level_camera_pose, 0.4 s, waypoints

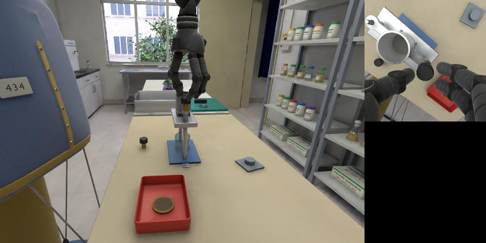R 15 119 600, 1 100 0, 69 -1 -72, 33, tips 0 -29 176, 15 27 178, -15 27 178. Base. Camera 368, 1 34 94, 100 -2 0
R504530400501600500569499428033t500500500i500500500m500500500 B500500500

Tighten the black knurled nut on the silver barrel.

R504531400501600500570499428026t500504500i500496500m500496500
